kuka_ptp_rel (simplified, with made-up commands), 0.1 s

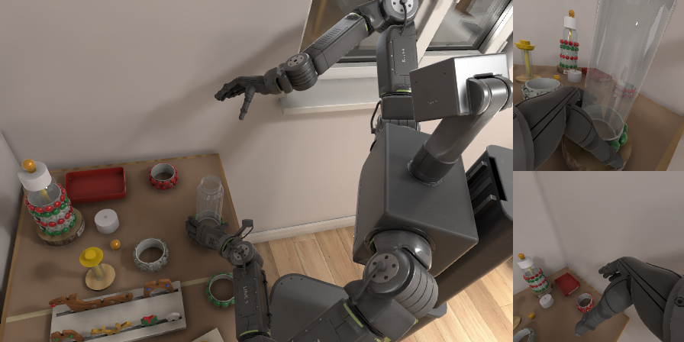R joints -19 133 25 134 -127 38 -30, 502 -170 340, 39 59 -71, 83 -56 0, 81, tips 13 -10 103, 18 89 104, 3 90 105, -11 90 102, -24 88 86. L joints 36 40 -76 113 -17 -42 133, 486 6 45, 27 -77 -58, -96 -26 -11, 81, tips 13 15 102, 17 -94 102, 4 -94 103, -9 -93 100, -23 -89 84. Torso joints 677. Base. Camera 321 537 915, 7 -66 -74, -96 -26 14

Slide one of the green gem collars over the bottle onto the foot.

L: PTP_REL {A1 0.43, A2 1.79, A3 0.31, A4 1.95, A5 1.22, A6 -0.24, A7 -0.40}
L: SET_thumb({thumb_x 0.1, thumb_y -1.7, thumb_z 0.4})
L: SET_ring({ring_x -0.6, ring_y -2.7, ring_z -1.8})
L: SET_little({little_x -0.8, little_y -3.0, little_z -2.2})
